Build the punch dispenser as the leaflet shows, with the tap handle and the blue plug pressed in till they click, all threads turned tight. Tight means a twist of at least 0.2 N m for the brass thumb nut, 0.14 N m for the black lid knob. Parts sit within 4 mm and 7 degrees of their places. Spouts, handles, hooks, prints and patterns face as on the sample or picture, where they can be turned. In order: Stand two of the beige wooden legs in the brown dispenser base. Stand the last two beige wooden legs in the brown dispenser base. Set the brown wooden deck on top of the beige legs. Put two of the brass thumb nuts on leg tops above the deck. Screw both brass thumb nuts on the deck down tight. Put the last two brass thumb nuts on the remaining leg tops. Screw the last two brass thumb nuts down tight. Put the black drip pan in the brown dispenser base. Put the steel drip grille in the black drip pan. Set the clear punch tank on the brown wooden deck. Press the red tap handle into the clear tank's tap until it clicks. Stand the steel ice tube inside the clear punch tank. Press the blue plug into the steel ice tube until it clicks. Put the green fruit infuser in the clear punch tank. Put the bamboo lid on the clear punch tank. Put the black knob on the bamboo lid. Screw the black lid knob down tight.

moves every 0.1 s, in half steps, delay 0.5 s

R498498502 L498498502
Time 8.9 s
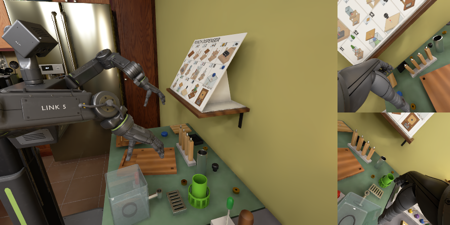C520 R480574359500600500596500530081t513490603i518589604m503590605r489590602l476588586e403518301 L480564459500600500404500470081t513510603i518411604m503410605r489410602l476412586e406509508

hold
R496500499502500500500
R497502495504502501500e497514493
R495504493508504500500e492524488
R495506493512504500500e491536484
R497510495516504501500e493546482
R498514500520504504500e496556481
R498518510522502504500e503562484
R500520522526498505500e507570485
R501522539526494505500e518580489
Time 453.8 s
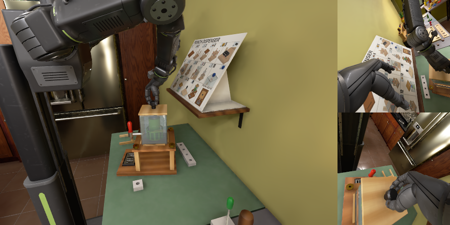C520 R481553429506600492436510577025t512521604i520559605m505560605r492534552l482533547e496468353 L500496468500600500427500568080t512507604i520414605m506415605r492467555l482467550e423459527

R500498498502566500500t501516495r500501499l500501499
R503498496502572498500
R503498496502578498500
R502498498502588498500
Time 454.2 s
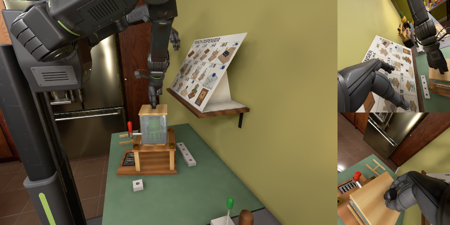C520 R481553429502600491480509598025t513521604i520559605m505559605r492534550l483534545e492458355 L500496468500600500427500568080t512507604i520414605m506415605r492467555l482467550e424459526

R502500498500596498500r499501499l500501499e514548525
R502500498500582498500
R500498498502552498500
R501498496
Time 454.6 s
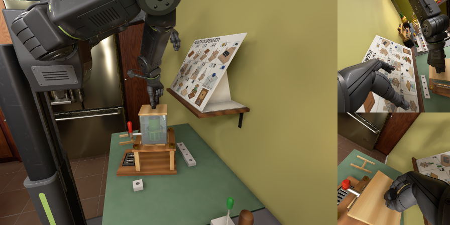C520 R481553429498600491517510598025t512521604i520559605m505559605r492534548l482534543e495467349 L501496468500600500427500568080t512507604i520414605m506415605r492467555l482467550e424459527

hold
hold
hold
Rt500512497i499494498m500494498r500501500
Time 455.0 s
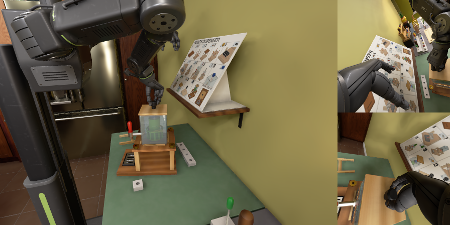C520 R481553429495600493562509578025t513521604i520559605m505559605r491535548l482535543e497475350 L500496468500600500427500568080t512507604i520414605m506415605r492467555l482467550e424459526

Rt500503500i500498500m500498500r500501500
Rt500499500i500501500m500501500r500499500
R499496496500498500500t500499500i500502500m500501500r500499500
R498486498500486500500t500499500i500502500m500502500
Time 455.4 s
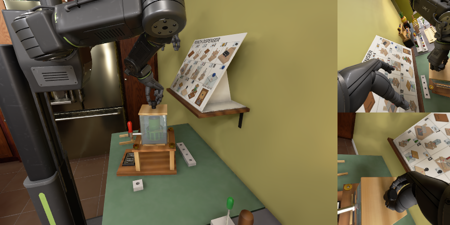C520 R481553429494600494570508571025t513521604i520558605m505559605r491535547l482535543e497477352 L500496468500600500427500568080t512507604i520414605m506415605r492467555l482467550e424460526

R498476498500468500500t500498500i500502500m500503500
R496478497500438500500t500493500i500506500m500507500r500500501l500499501e486462467
R494486499500410500500r500499503l501498502e483452470
R496494499500396500500l500499504e483448481
R498496500500392500500r500499505l500499503e490470488
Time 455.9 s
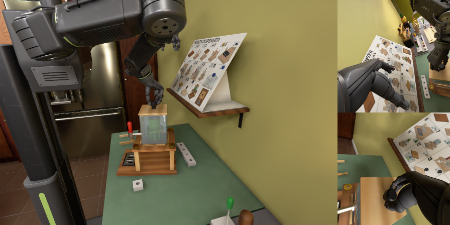C520 R482553429494600494570508571029t513518604i520560605m505560605r491535547l482535542e497476351 L501496468500600500427500568080t512507604i520414605m506415605r492467555l482467550e424460526

R500496500502394500500r500500504l500499505e496494491
R500496502502394500500e506532489
R498498502502388500500r500501503
R494498501502382502500r500500502
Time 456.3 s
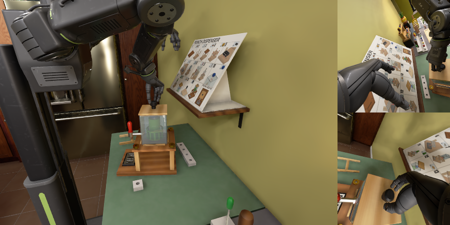C520 R481550429497600491539509592041t513513605i520566605m505566605r492534549l482534544e495471347 L501496468500600500427500568080t512507604i520414605m506415605r492467555l482467550e424459526

R492498499502376502500l500500501
R492496499502374502500e516560542
R492496499502374502500e515544562
R494498499502374502500e512522578
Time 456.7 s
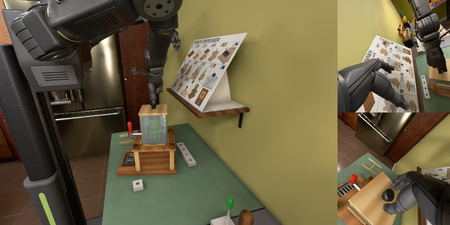C520 R482550429503599490479510597043t513511604i520567605m505567605r492534554l482533549e494469345 L501496468500600500427500568080t512507604i520414605m506415605r492467555l482467550e424459527

R496498497500376502500e507494593
R496498497500380502500e499460602
R498498498500412500500e495454580
R498498498500450500500
